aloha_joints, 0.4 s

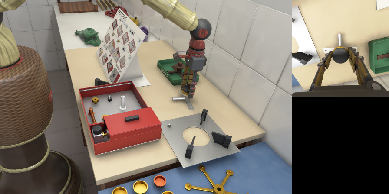R joints 7 57 16 47 0 60 -8, 824 -100 57, 0 0 -100, -1 100 0, 56. Torso joints 250. Base. Camera 474 -925 632, 15 80 -58, 99 -15 5
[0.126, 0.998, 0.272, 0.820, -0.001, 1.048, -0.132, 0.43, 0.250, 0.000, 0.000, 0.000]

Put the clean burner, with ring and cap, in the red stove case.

[0.127, 0.974, 0.269, 0.832, -0.001, 1.063, -0.133, 0.36, 0.250, 0.000, 0.000, 0.000]
